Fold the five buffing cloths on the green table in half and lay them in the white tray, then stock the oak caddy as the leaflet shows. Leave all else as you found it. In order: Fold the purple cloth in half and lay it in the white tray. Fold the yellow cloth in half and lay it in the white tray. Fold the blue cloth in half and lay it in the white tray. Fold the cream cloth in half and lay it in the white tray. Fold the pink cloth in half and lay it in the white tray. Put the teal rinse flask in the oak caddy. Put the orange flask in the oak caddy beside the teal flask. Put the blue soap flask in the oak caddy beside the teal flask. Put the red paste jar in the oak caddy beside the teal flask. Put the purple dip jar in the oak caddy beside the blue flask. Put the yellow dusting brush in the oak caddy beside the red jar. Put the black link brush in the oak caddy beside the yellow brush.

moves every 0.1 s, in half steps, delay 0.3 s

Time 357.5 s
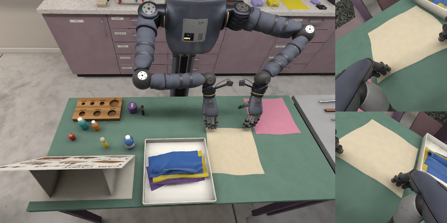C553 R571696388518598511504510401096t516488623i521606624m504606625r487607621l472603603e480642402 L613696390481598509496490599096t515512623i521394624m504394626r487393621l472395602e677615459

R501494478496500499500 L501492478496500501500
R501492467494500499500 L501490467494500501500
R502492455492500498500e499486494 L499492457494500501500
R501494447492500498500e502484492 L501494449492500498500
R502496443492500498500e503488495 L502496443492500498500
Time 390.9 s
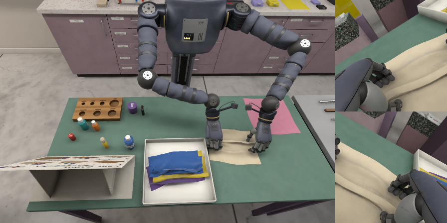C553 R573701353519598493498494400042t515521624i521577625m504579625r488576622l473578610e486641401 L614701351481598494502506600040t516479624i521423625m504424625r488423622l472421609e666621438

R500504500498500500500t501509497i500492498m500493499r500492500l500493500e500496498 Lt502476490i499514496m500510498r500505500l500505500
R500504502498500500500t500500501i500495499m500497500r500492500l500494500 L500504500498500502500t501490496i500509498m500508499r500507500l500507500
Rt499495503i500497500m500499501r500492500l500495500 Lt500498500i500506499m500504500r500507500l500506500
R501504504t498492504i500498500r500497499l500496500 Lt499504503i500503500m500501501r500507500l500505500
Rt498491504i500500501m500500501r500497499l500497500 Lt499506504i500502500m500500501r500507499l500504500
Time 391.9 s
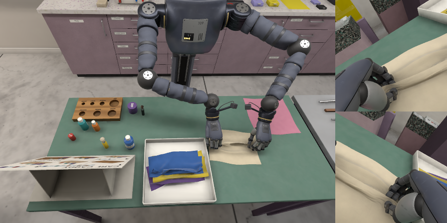C553 R573701353519598491498491400008t516541622i521562624m504565624r488569622l473565610e486641401 L614701351481598491503509600003t516456621i521440624m504436624r487434622l472436609e667622439

Rt503528487i500485495m500492497r500493498 Lt501488497i500507498m500503499r500506500l500505500
Rt504529485i500484494m500491497r500493498 Lt502476490i500514495m500506497
Rt503522488r500495498l500499500 Lt503472487i500516494m500508496l501503500
Rt503523487i499485494r500495499 Lt503475487i499514494m501508497r500504500
Rt503524486i498483493m500493497l500498500 Lt503476487i499515494
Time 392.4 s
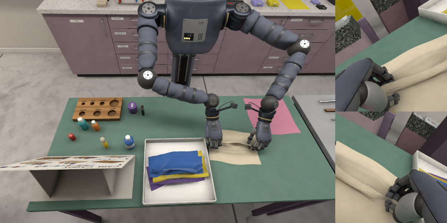C553 R573701353519598491498491400000t516546620i521560624m504562624r488566622l473563610e486641401 L614701351480598491502509600012t515464624i521438625m504436625r487439622l472438609e667622439

Rm500492497 Lt504475486i499516493r501506498l500501500
Rr501497499 Lt504475486i500518493m500508498r501507497l500502500
Rt504524486 Lm500508497
Ri501482493l500499500 Lt503474485r500503499l500502500
Rr500499500 Li496519492m500509496r500501500
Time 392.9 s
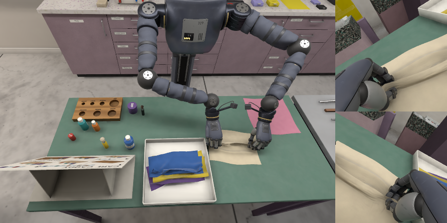C553 R573702353519598491498491400000t516547620i520561624m504562624r487561621l473561610e486641401 L614701351481598491502509600000t516454621i521441624m505441624r487440622l473441609e666622439

Ll500501500
Rm501492497 Lr500501500
Rt503525486r500499500
Ri498481493 Lm501509497
Rm500491497 L502504502r500501500
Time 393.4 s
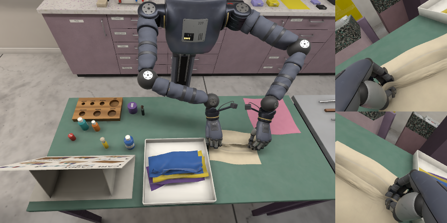C553 R573702353519598491498491400000t517547620i522561624m504561624r488558620l473560609e486641401 L614701351480598491502509600000t514452620i519440625m504441624r488446620l472443609e666622439

Rr500499500l499499500
Li502521492r500501500
Rt504525485i500480492 Lr500501500
R500502502r500499500 Li502521491
R500498502m501491497 L502500502t506475485i502522491r500501500l500501500
R500494502 L502496502r500501500
R500490500t503526485r500499500l500499500 L500490502r500501500
R500484500i498479492 L500484500t505480490i504518493m500507497
R500480500 L500480500t504488495i505514495m500505498r500499500
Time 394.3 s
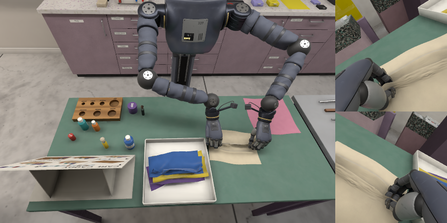C553 R573701353519598491498491400000t517547621i522561625m504561624r488556620l472559609e486641401 L614701351480598492502509600000t513452620i516440625m504442624r488448620l472444609e667622439

R500478500m500491496r500499500 L500478500t503493498i504511497m500504499r500499501
R500476500t503527484 L500476500e504480501
R498474500l500499500 L500476500t500492497
R498474500r500499500 L498474500i499512496l500501500
R500478500 L498476500t500491496
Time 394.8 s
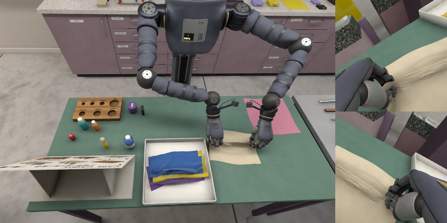C553 R573697353519598491498491400000t517547621i521561625m504560624r488555620l472558609e486639401 L614697352481598492502509600000t517453621i521440626m504443624r488448620l472444609e668620440

R502480500 L500480500r500501500
R500484500r500499500 L500484500
R500488500i499478491 L500486500
R500492500r500499500 L500492500
Rr500499500
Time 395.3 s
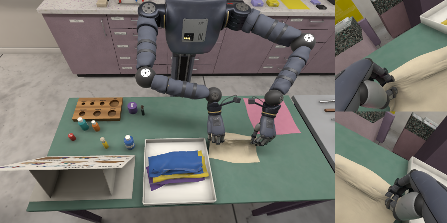C553 R573691353519598491498491400000t517547621i521561625m504560624r488553620l472557609e485637400 L614691351481598492502509600000t517453621i521440626m504443624r488448621l472445609e668616440

Lr500501500
Rr500499500
hold
R500496502r500499500 L500496502r500499500
R500492502e499488496 L500492502
R498484500 L500482502
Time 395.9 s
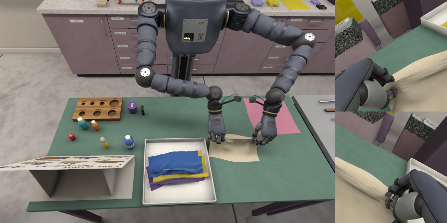C553 R573689353519598491498491400000t517547621i522561625m504560624r488552620l472557609e485636399 L614689351481598492502509600000t517453621i521440626m504443624r488450621l472445609e669615441

R498476500502500500500 L499472504502500500500r500501500
R498466502m501491496r500501500 L498466508r500501500
R497460503502498500500 L497462512502498498500
R492460508 L493458515502498498500
R482458515502498500500r500499500 L481456520r500499500
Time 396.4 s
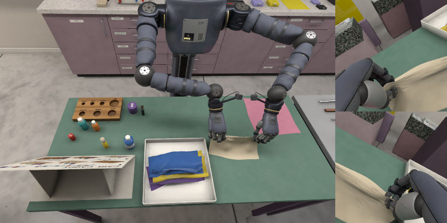C553 R573685353519598492498492400000t517547621i522561625m504560624r488551620l472557609e484633398 L614684352480598493502508600000t517453621i521440626m504443624r488449621l472445609e669614442

R471458520 L470458524502498500500
R461462526504498501500e455478498 L463462529504498501500
R455468527e451482501 L457468527r500501500
R454478523502498500500r500501500e448488505 L454478525502498500500r500501500
R453488518e449492507 L453488520e490492481
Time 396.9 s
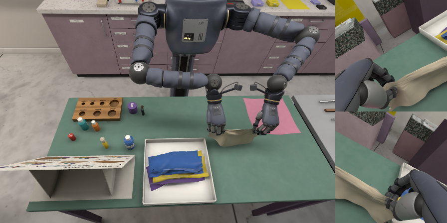C553 R568673357519598494500494400000t517547621i522561625m505560624r488551620l472557609e479629397 L610673357481598494500506600000t517453621i521440626m504443624r488449621l472445609e671610444

R450492516502498500500e446494511 L451492518e487492477
R447494517r500499500e446494513 L447494519502500500500r500499500
R445496519e443494516 L444494521
R443496518502498500500 L442494522502498498500
R443496518r500501500 L440496522r500501500
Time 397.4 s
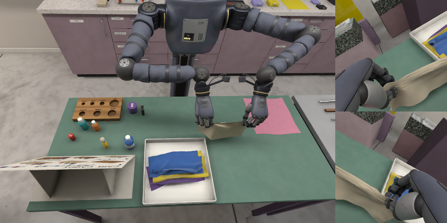C553 R555669363519598495501495400000t517547621i522561625m505560624r488552620l472557609e465625399 L597669364481598495499505600000t517453621i521440626m504443624r488450621l472445609e669608441

R443496518 L440498520r500501500
R443496518502498500500 L443496518
R443498518r500499500 L442498520502498500500r500499500
R445500519 L445498519e465500462
R445500517e446488533 L443500518e463498461
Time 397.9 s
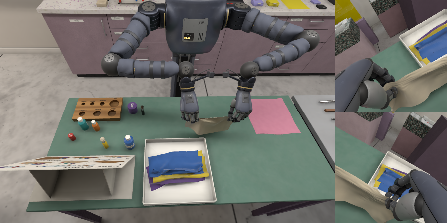C553 R539668368519598496503496400000t517547621i522561625m505560624r488552620l472557609e450624404 L581667369481598496498504600000t517453621i521440626m504443624r488449621l472445609e663608432

R442500514r500501500e442488539 L441500518r500501500e458502458
R438502513e441490544 L437502515r500501500e452506457
R433506514e442490551 L434504512e446508456
R434506512500498500500r500499500 L432506510e440510458
R435508508 L434506510500498500500r500499500e439512462
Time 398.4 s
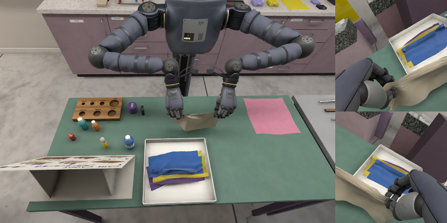C553 R523667373519598497503496400000t517547621i522561625m505560624r488551620l472557609e435622414 L565667374481598497497503600000t517453621i521440626m504443624r488449621l472445609e653609421

R440508503 L439508507e444510465
R447510501r500501500 L447510501e447510472
R458512497 L458512497r500501500e457512480
R469508491 L469508493498500502500r500501500e468506487
R480518489r500499500 L482520490e481510492
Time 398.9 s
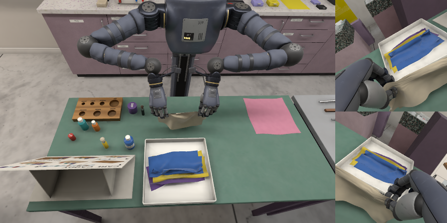C553 R506670375519598497504496400000t517547621i522561625m505560624r488551620l472557609e420619428 L547670377481598496496503600000t517453621i521440626m504443624r488449621l472445609e637611410

R489526485 L491526484r500499500
R492530480498500500500 L493530478498500500500
R493534476r500501500 L493534476
R493532474498500500500 L493530476498500502500r500501500
R496522471496500499500 L496522471496500501500
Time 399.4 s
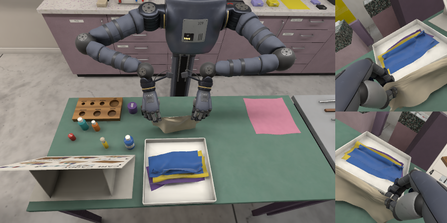C553 R499675372519598497504496400000t517547621i522561625m505560624r488551620l472557609e416620434 L541674373481598495496504600000t517453621i521440626m504443624r488449621l472445609e629615407

R499516465r500499500 L501518466
R502512462498500502500 L504514462498500500500r500499500e494502499
R505510460 L505510460498500500500e492500498
R503510460r500501500 L503508460e491498496
R503508460498500500500 L502508462r500501500
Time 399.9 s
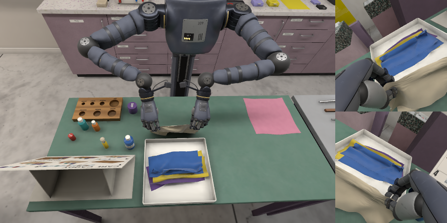C553 R498682363520598495504494400000t517547621i522561625m505560624r488552620l472557609e418623432 L540681365481598493496506600000t517453621i521440626m504443624r488450621l472445609e627619406

R501504459 L503504460
R501502459r500499500e517496479 L501502459
R503504460 L503506460r500499500
R502506462 L503506460
R502506464r500501500 L502506462
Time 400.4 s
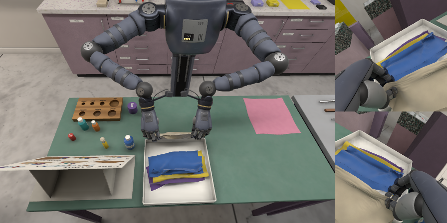C553 R498684352519598494504493400000t517547621i522561625m505560624r488552620l472557609e422625427 L540683354481598493496506600000t517453621i521440626m504443624r488449621l472445609e625619405

R500506463 L502506464r500501500
R502508464 L501508466
R502508464r500499500 L501508466e486502497
R501508466 L501508467r500499500e486500497
R501510469 L502510470e484502497
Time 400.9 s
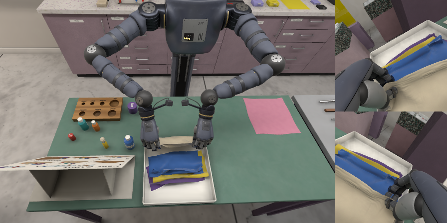C553 R499686341519598494505493400000t517547621i522561625m505560624r488552620l472557609e427625421 L541685343481598493496506600000t517453621i521440626m504443624r488449621l472445609e621620405

R502510474r500501500 L502512472
R501512476 L501512476r500501500
R501512478 L501510478
R500512480r500499500 L500512480
R502514482 L500514482r500499500
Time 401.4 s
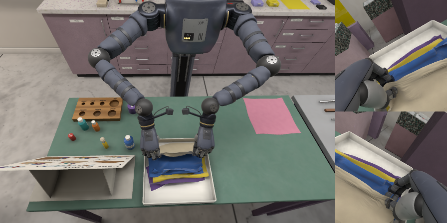C553 R499688333519598494505493400000t517547621i522561625m505560624r488552620l472557609e432626417 L541688334481598493496506600000t517453621i521440626m504444624r488448621l472445609e617621404

R501516484 L501514484
R499516485502502500500r500501500 L501514484
R500512490 L501512488500500500500r500501500
R499506494500500500500
Rr500499500
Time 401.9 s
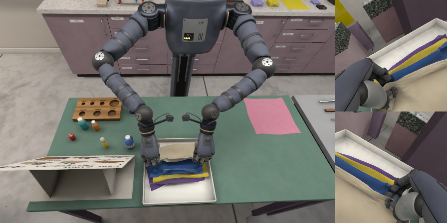C553 R500692327519598494504493400000t517547621i522561625m505560624r488551620l472557609e437628414 L541692329481598493496506600000t517453621i521440626m504444624r488449621l472445609e613624403

Lr500499500
R502498502
Rr500501500
Lr500501500
R500502498 L500502498502500500500
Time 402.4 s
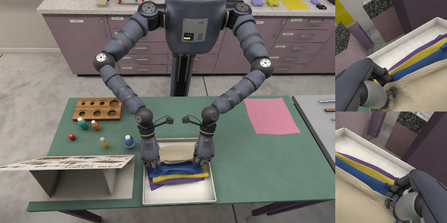C553 R500694326519598495504494400000t517547621i522561625m505560624r488551620l472557609e438629413 L541693328481598493496506600000t517453621i521440626m504444624r488449621l472445609e612625403

R499508496r500499500 L501508496
R501510494502500500500 L501510494r500499500
R501508496 L499508496
R500504498r500501500 L498506498
R500502500 L500502500r500501500
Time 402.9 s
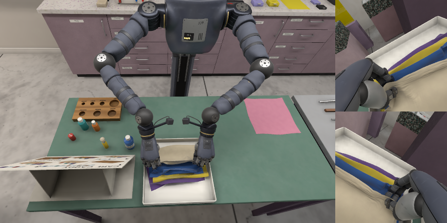C553 R500695326519598495504494400000t517547621i522561625m505560624r488552620l472557609e439629413 L542694327481598494496505600000t517453621i521440626m504444624r488450621l472445609e611625403

hold
Rr500499500
Lr500499500
L500498500
R500498500r500501500 L500492502
L499486504502500500500r500501500
R500496502 L499482506
